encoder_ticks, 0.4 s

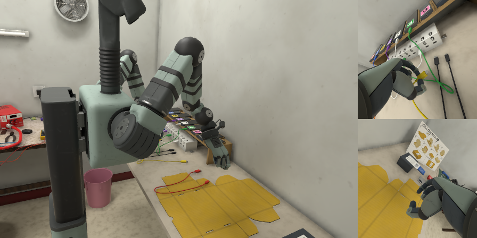R joints 145 -11 32 120 53 -31 103, 415 -179 194, 14 -1 -99, -5 -100 0, 14, tips 14 21 91, 14 58 92, 5 36 63, -8 34 55. L joints 138 43 -14 131 3 40 -15, 398 363 67, 6 -12 -99, -88 -47 1, 2, tips 15 -28 91, 18 -48 92, 5 -38 53, -9 -35 47. Torso joints 750. Base. Camera -116 -769 647, 46 82 -33, 88 -47 8
3697,1920,2414,3413,2652,1696,3225,14,14,21,91,14,58,92,5,36,63,-8,34,55,3620,2535,1890,3539,2083,2500,1875,2,15,-28,91,18,-48,92,5,-38,53,-9,-35,47,750,0,0,2048

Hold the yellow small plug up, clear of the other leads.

3685,1918,2413,3389,2662,1641,3244,13,14,21,91,14,58,92,5,36,63,-8,34,55,3764,2623,1640,3470,1853,2281,1492,0,17,-38,86,17,-38,87,5,-38,53,-9,-36,47,750,0,0,2048
